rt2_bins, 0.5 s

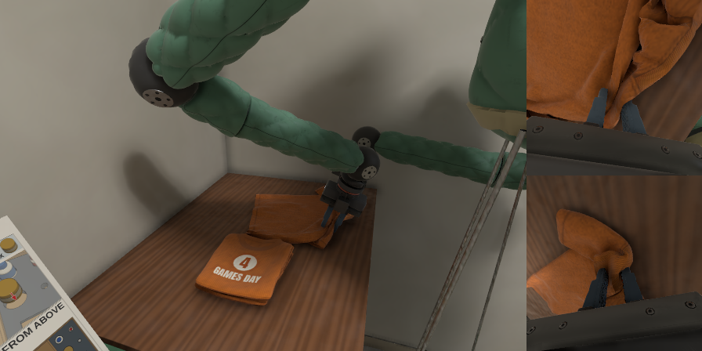R 594 -238 31, 30 16 -94, -83 -45 -34, 22. L 500 -69 30, 32 12 -94, -81 -48 -34, 22. Base. Camera 26 563 501, 71 -59 -38, -65 -76 -4

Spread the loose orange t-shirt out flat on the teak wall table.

0 128 127 142 125 133 128 162 126 129 141 127 139 128 162 128 128 128
